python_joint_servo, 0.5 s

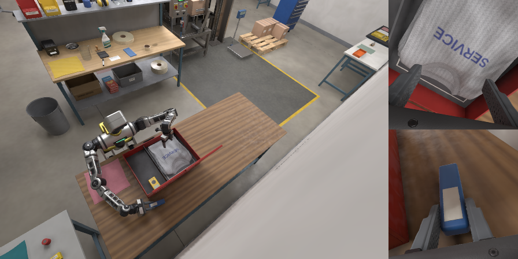R joints 79 15 -68 35 -57 61 -76, 675 -41 36, 27 83 -48, 96 -25 11, 34. L joints 131 66 -90 109 -68 112 -112, 364 303 212, 17 0 -99, -35 93 -6, 85. Torso joints 248. Base. Camera 1020 -156 1512, -40 45 -80, 62 78 13
right.servo_j([1.380, 0.265, -1.181, 0.611, -0.995, 1.061, -1.330])
right.gripper.move(0.034)
left.servo_j([2.281, 1.147, -1.579, 1.899, -1.189, 1.947, -1.954])
left.gripper.move(0.085)
torso.move(0.248)
base.move(0.000, 0.000, 0.000)

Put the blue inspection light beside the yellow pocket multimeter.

right.servo_j([1.374, 0.408, -1.164, 0.740, -0.984, 1.101, -1.301])
right.gripper.move(0.000)
